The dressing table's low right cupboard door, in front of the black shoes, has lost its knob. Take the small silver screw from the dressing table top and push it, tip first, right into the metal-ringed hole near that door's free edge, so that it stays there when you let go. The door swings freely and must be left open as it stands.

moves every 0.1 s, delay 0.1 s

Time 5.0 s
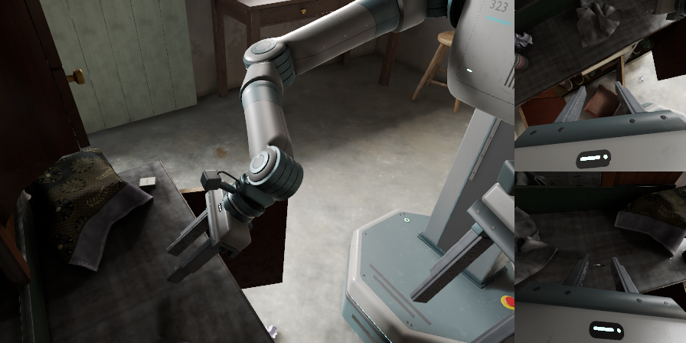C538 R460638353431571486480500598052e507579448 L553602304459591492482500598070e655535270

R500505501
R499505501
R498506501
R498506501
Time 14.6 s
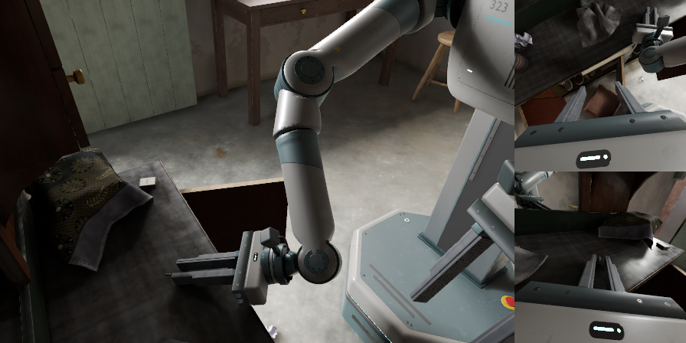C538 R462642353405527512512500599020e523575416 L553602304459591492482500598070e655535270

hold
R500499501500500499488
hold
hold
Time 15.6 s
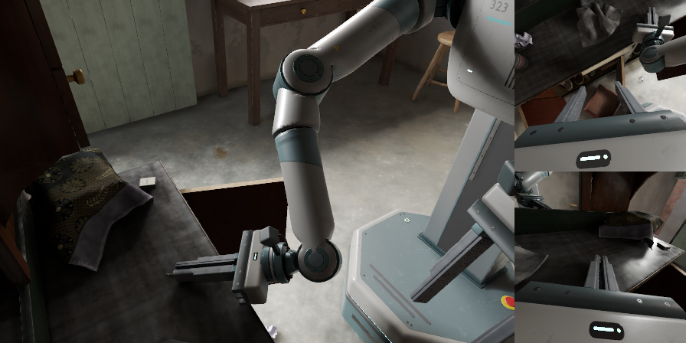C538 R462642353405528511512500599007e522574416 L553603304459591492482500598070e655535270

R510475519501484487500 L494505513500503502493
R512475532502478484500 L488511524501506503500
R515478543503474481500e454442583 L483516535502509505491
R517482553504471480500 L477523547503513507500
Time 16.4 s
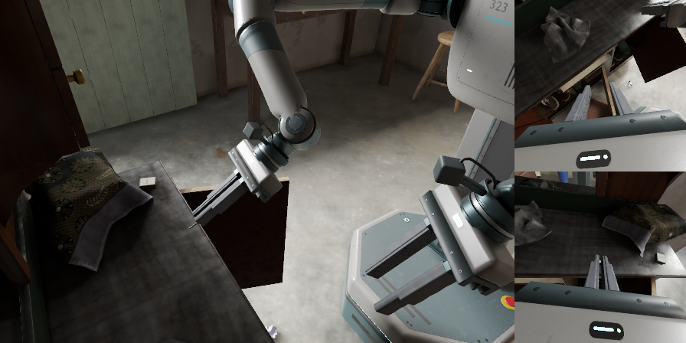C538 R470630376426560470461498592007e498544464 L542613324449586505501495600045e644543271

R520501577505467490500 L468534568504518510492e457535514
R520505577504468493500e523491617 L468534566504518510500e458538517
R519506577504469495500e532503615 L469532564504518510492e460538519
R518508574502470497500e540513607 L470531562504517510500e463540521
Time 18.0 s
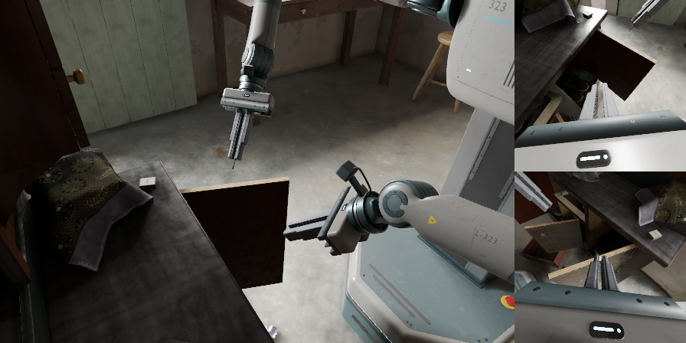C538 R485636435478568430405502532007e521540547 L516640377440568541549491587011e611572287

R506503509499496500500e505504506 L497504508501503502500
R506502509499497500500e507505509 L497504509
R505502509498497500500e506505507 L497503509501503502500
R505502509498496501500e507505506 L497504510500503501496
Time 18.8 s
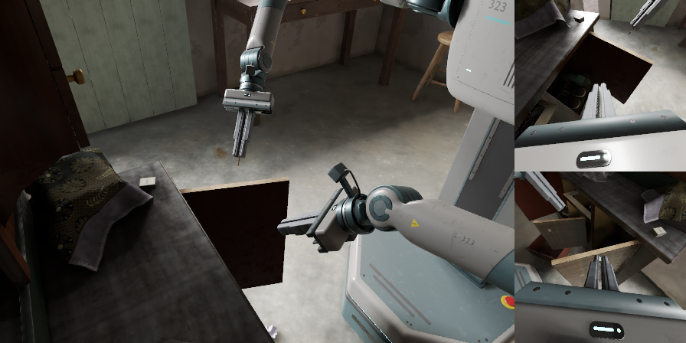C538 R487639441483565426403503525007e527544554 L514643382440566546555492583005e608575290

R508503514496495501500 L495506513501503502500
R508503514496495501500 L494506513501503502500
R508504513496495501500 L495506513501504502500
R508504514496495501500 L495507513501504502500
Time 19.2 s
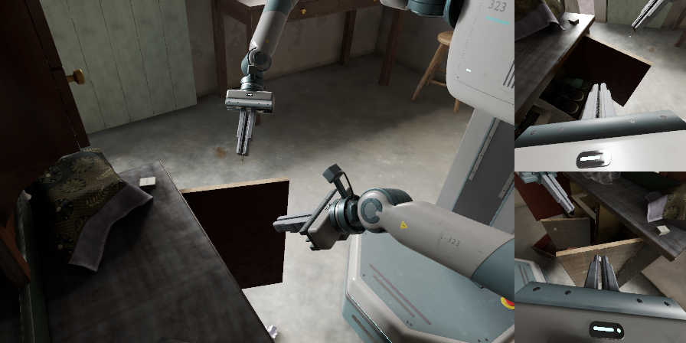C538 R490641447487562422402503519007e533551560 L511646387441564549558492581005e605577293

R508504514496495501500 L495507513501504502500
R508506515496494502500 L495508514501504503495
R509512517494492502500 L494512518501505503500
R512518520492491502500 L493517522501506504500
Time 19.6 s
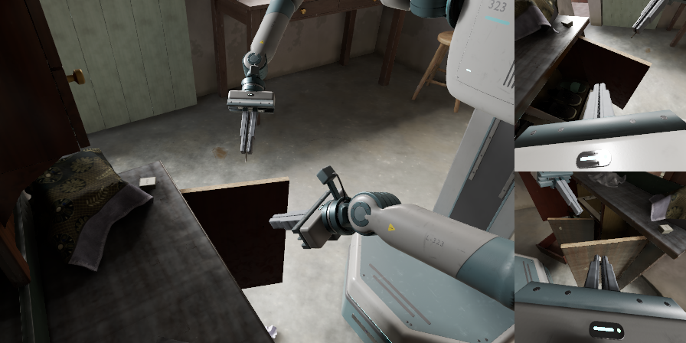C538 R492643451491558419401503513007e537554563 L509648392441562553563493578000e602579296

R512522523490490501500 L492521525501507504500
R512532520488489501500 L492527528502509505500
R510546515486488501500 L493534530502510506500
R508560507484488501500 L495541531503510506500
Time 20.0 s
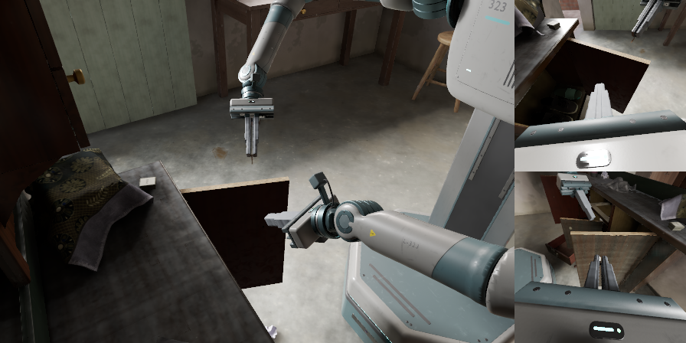C538 R496650458499550413400503502007e537558562 L507655399443559557568495573000e597583302

R505569500484489500500 L496543531502510506500
R504569495484491500500e479578445 L497542529502510505500
R503565493486492500500e486580440 L498538526502509505500
R503554494489494500500e493572444 L499531521502507504500
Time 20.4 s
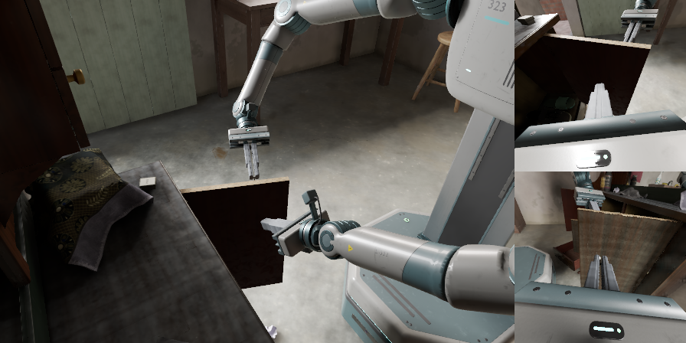C538 R498675459513531406401502487007e530579549 L504671411447553567578498563000e591590312

R502540495492495500500e499557453 L500523515501505503500
R502524497495497500500 L500513510
R502511498 L500506505500502502500
L501502502500501501500
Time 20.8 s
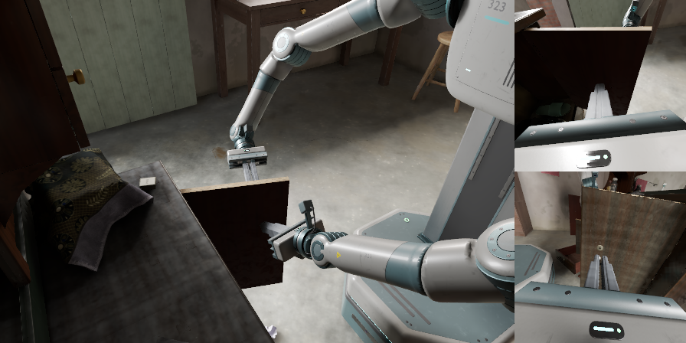C538 R498688458518521404402501481007e528599533 L504678416450550570581500558000e587593320

R501500500
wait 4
R501499499
L502499499
hold
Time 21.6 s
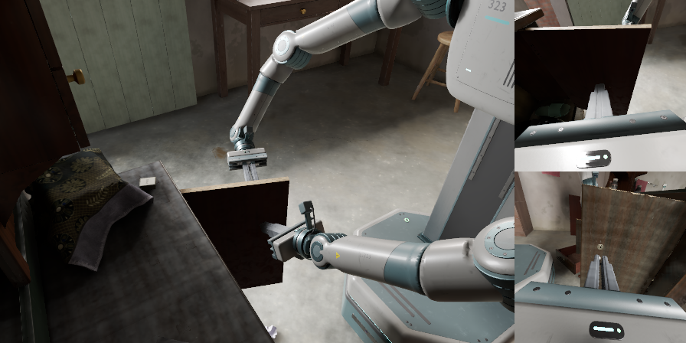C538 R498689458518521404402501481007e528601531 L504679416450550571582500558000e586594321

hold
hold
R502499494 L500499504
R503500489 L499499508
R504501480 L498500515
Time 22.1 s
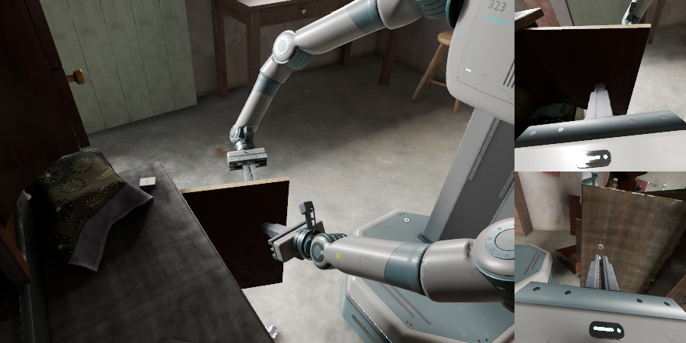C538 R498689457518521404402501481007e528601531 L504679416450550571582500558000e586594321

R505503476 L498501520
R505503476 L498501522
R504502480501501501500 L498500519500499500500
R503500487 L498499513
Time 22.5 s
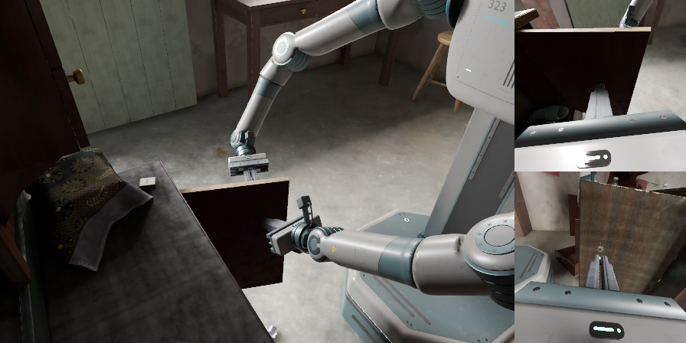C538 R499690450518521404402501481007e528602530 L503680422450550571582500558000e585596325

L500499509
L501499506
L500499504
hold
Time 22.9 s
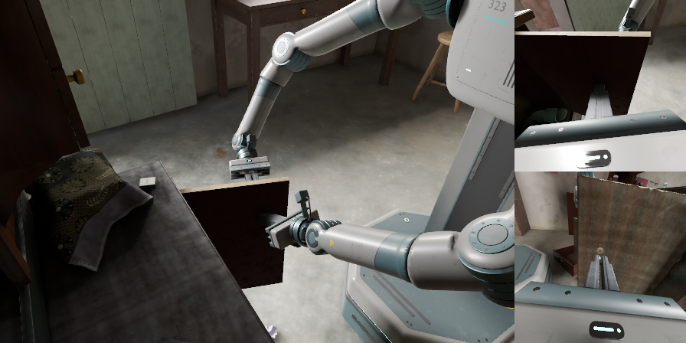C538 R500690447518522404402500482007e528602530 L502680425449550570581500558000e585598327

L500499502
hold
hold
L501498501
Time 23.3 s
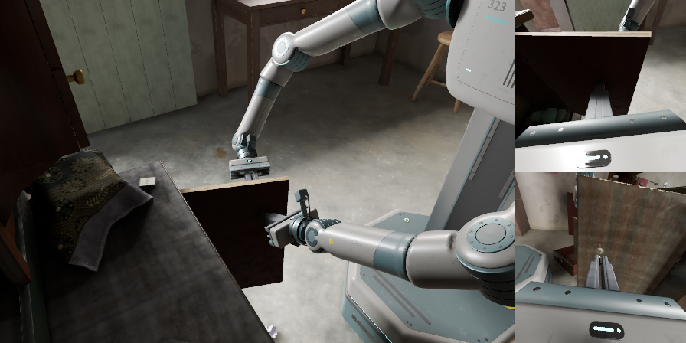C538 R500690447517522404402500482007e528602530 L502680426449550570581500558000e585598328

hold
hold
L501499500
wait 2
R503497495
R504495489
R505494485
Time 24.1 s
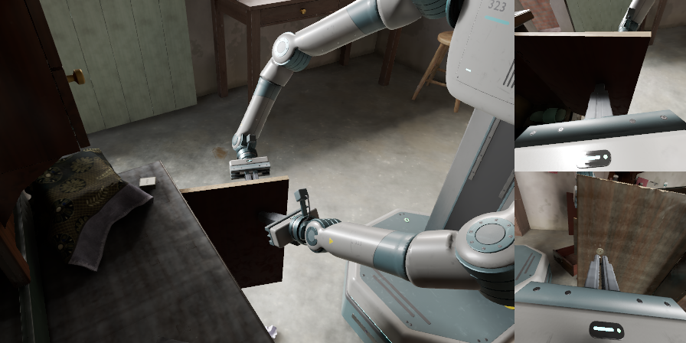C538 R500690447517522404402500482007e528602530 L502680427449550570581500559000e585598328

R505494485
R504497487
R503500490
R502502493
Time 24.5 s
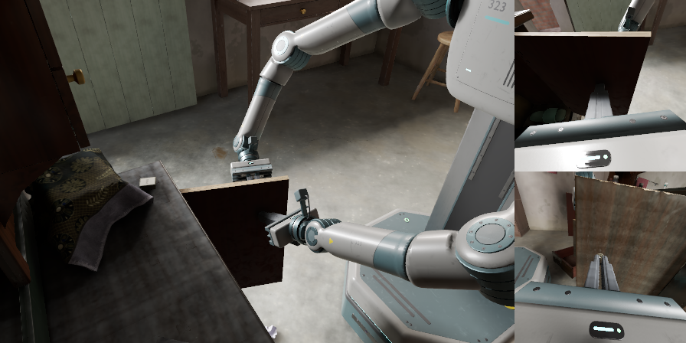C538 R501689442517522404402500482007e527601530 L502680427449550570581500559000e585598328

hold
hold
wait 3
R501499498
R501500497e497502493
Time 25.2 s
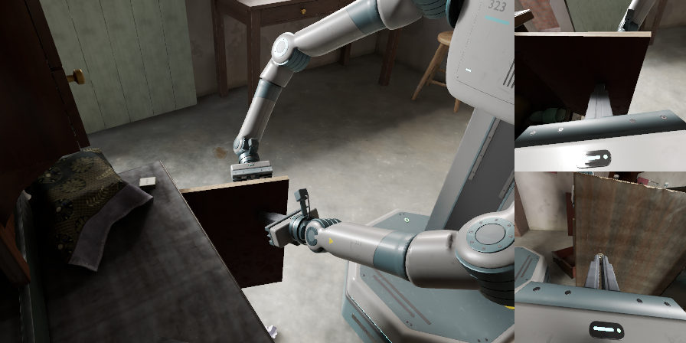C538 R502690441517522404402500482007e527602529 L502680427449550570581500559000e585598328

R501501496
R501501496
R501501496
R501501496
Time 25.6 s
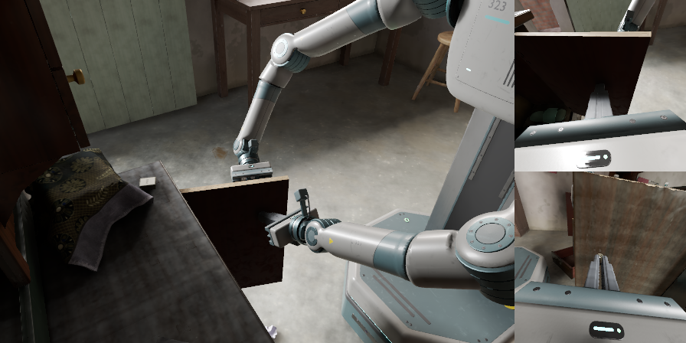C538 R502690439518522404402500482007e527602527 L502680427449550570581500559000e585598328

R501501496
R502500495
R502498495
R502497494
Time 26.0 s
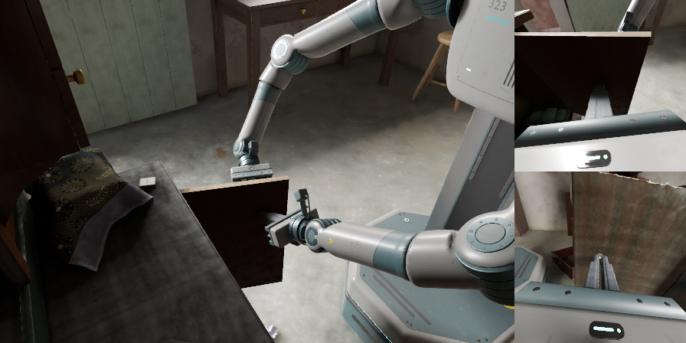C538 R502691438518522404402500482007e527603527 L502680427449550570581500559000e585598328

R502497494
R502497493
R502497492
R503497490
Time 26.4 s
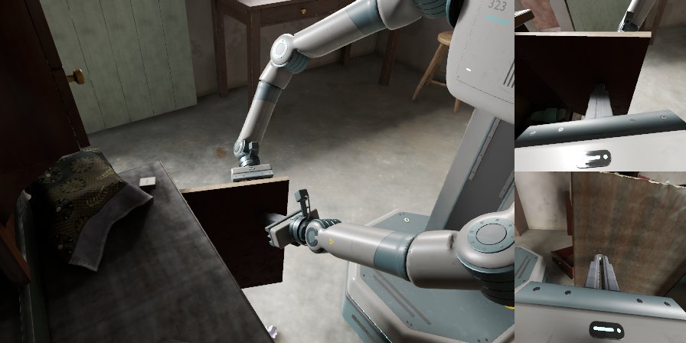C538 R502691437517523404402500482007e527602527 L502680426449550570581500559000e585598327

R503497489
R503497488
R503497489
R503497490
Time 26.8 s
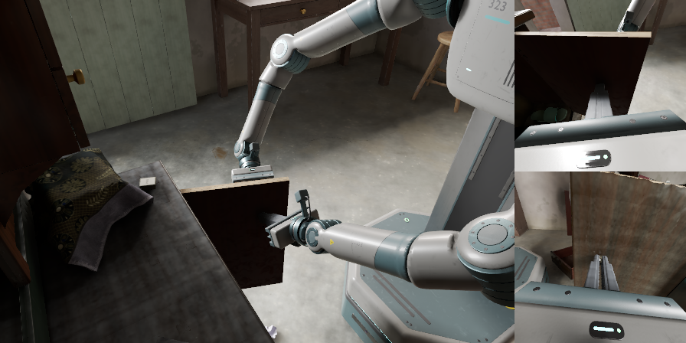C538 R502691435517523404402500482007e526602526 L502680426449550570581500559000e585598327

hold
hold
hold
hold
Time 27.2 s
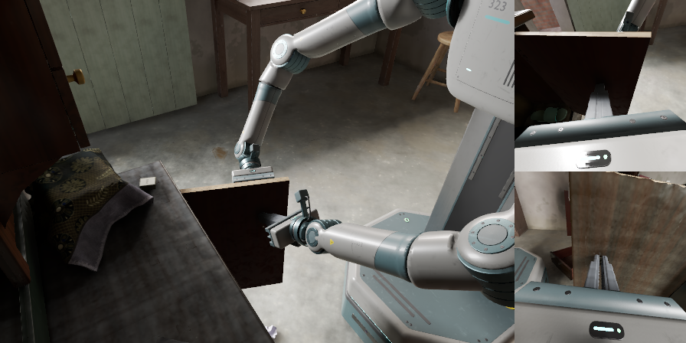C538 R503690434517523404402500482007e526602526 L502680426449550570581500559000e585598327

R501498497499499500510
R501498499
R499498505
R499499509498500500500
R498500511494500499500
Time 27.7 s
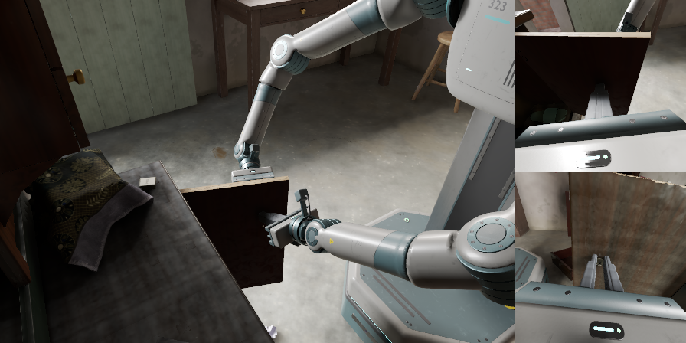C538 R503690434518522404402500481017e526603526 L502680426449550570581500559000e585598328

R499501510488500498500
R499502508484500497500
R500501507482500497500
R501500505487500498500
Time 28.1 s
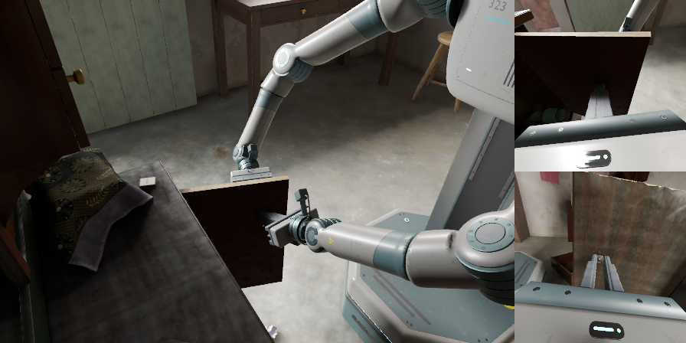C538 R502691437519512402402500481017e529610521 L502680427449550570581500559000e585598328

hold
hold
R501498500499500500484
hold
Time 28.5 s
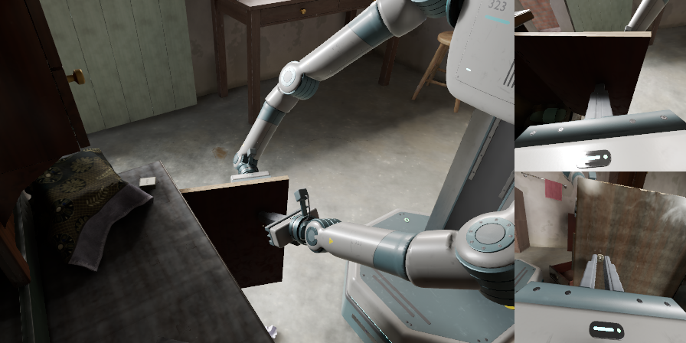C538 R502691439519500402402500481017e533618513 L502680427449550570581500559000e585598328

hold
hold
hold
R502499496
R502499493
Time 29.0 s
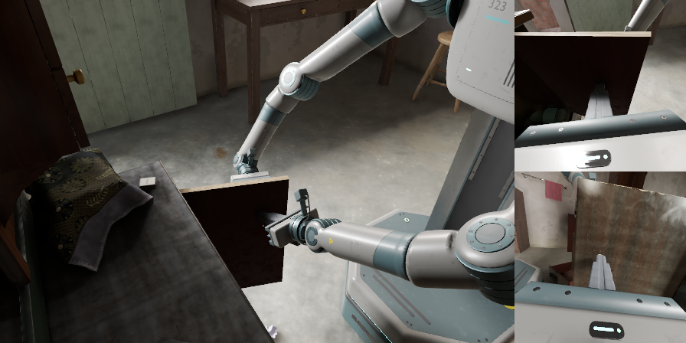C538 R502691439519500402402500481000e533619512 L502680427449550570581500559000e585598328

R503498491
R503498490
R503498490
R503498488
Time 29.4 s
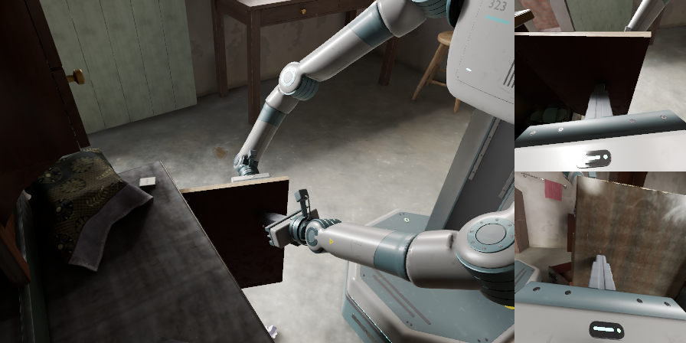C538 R502691436519500402402500481000e533618512 L502680426449550570581500559000e585598328

R503498487
R503499486
R503499485
R504498485
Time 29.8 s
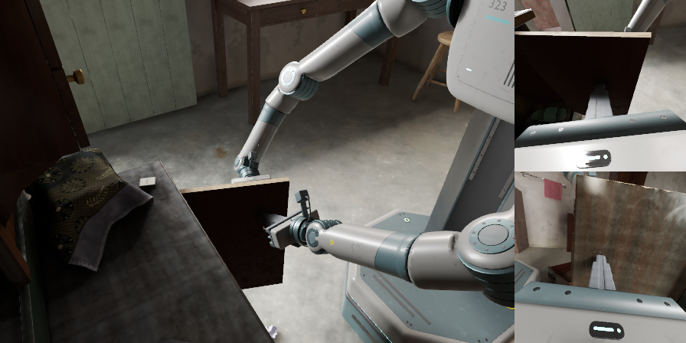C538 R503691434519500402402500481000e533618512 L502680425449550570581500559000e585598327

hold
hold
hold
hold
R502498493
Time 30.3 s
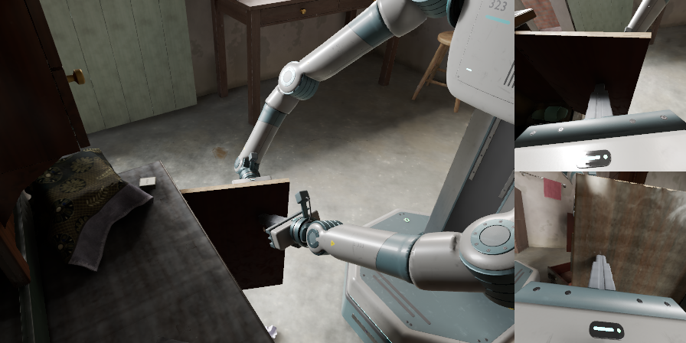C538 R503691432519500402402500481000e532618512 L502680424449551570581500559000e585598327

R501498495
R501498498
R500498501
R500498502
R500498502e498500497
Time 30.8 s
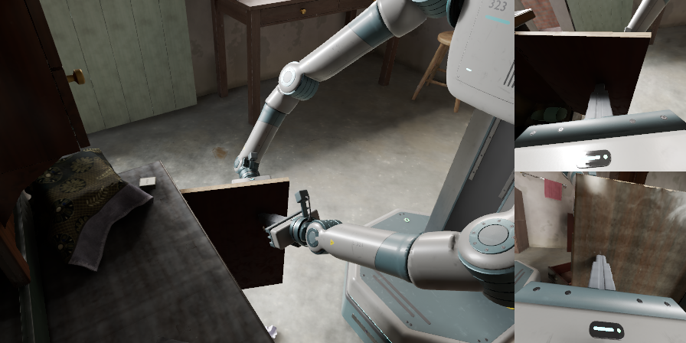C538 R503691433519500402402500481000e533618512 L502680425449550570581500559000e585598327

R500498503500501500500e497498499
R499498506502501500500e496494505 L501498502
R498496516507501501500 L502496497
R496495528512500502500 L503492490
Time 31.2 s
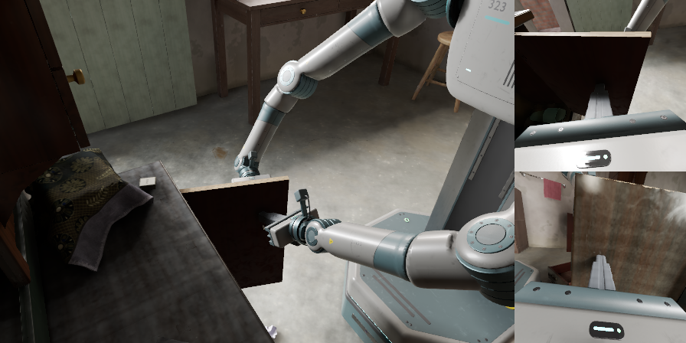C538 R503691434519500402402500481000e532617513 L502680426449550570581500559000e585598328

R494493538516500503500 L504487479
R493493542518500504500 L506483472
R494493538517500503500 L507480467
R495494531514500503500 L508479466
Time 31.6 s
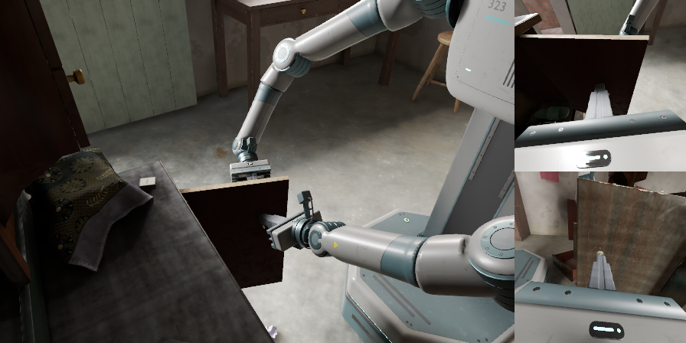C538 R500690447518519403402500482000e528605526 L503676420449550570581500559000e586595323

R498496518 L507482470
R499498509504500501500 L505486477
L504491486
hold
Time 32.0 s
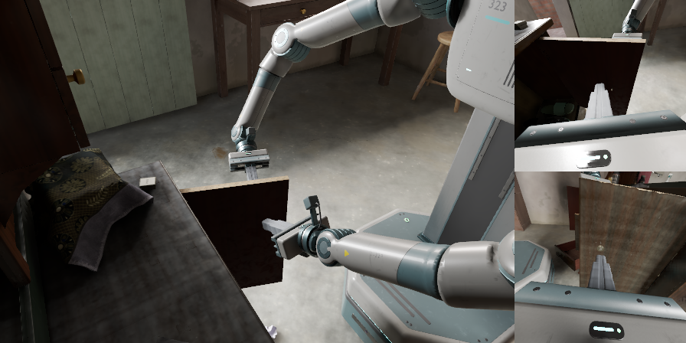C538 R499689453517528406402500482000e527596534 L505671411449550570581500559000e588588314

hold
hold
hold
hold
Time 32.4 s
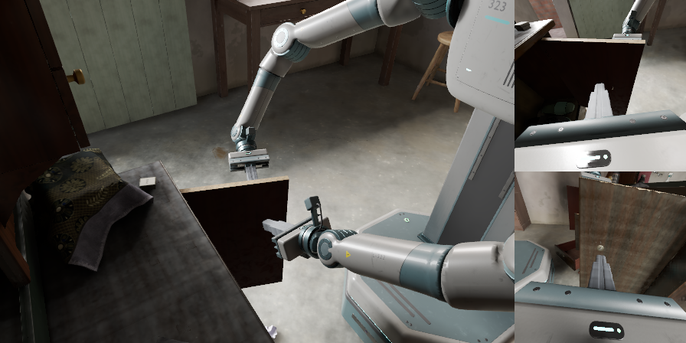C538 R499689453517528406402500482000e527596535 L505670409449550570581500559000e589587313

hold
hold
hold
hold
